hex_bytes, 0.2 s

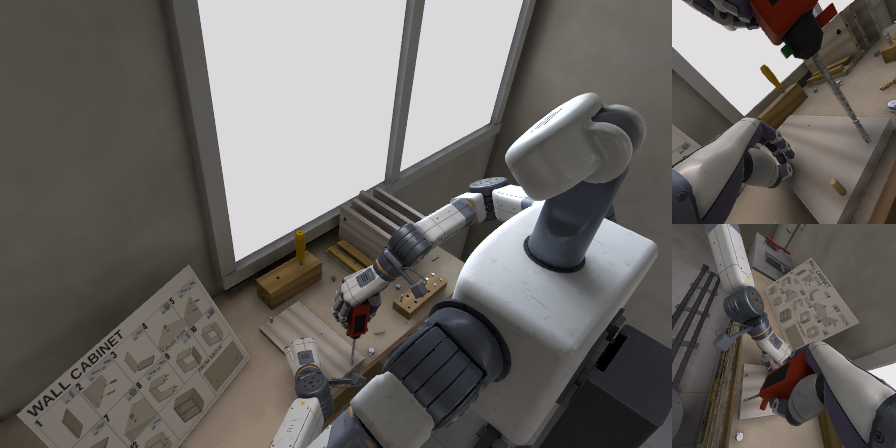R 77 833 667, -2 100 0, -96 -2 -28, 36, tips 15 23 124, 21 73 125, 4 74 125, -12 69 121, -28 71 109. L -39 997 669, -10 90 42, 21 43 -88, 1, tips 15 -39 124, 24 -56 125, 6 -56 125, -10 -41 66, -21 -39 59. Base. Camera 1031, 2 64 77, 100 -4 0

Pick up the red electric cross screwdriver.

7F98037FF7FE8026C9C70800800800800800800800800800800800800800800800800800800800800800C84800800800800800800800800800800800800800800800800800800
